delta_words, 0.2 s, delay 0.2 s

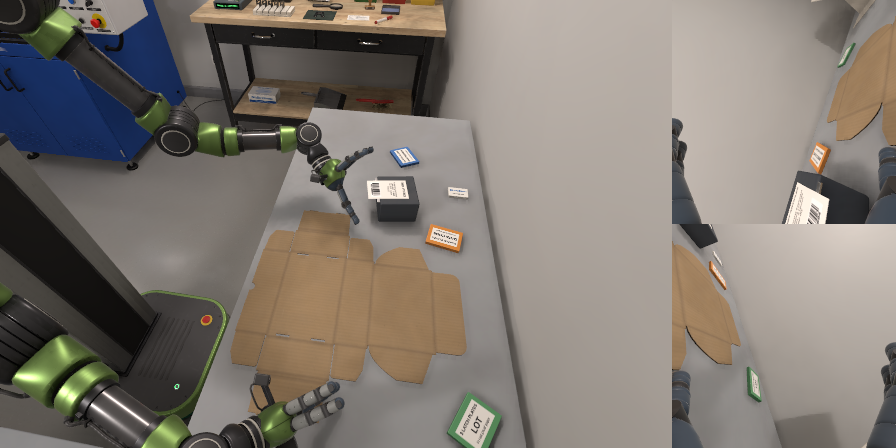R 7 618 174, 89 -15 43, 0 -95 -32, 126, tips 0 -101 128, 12 101 129, -12 101 129. L 74 613 657, 73 -14 -67, -11 94 -31, 126, tips 0 102 128, 12 -101 129, -12 -101 129. Base. Camera 753, 0 75 66, 100 0 0

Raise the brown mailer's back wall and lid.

R down 2t500498499i500501499m500501499 L right 2 down 8 away 3 ccw 1 tipright 1t500501499i500499499m500499499 B500500500
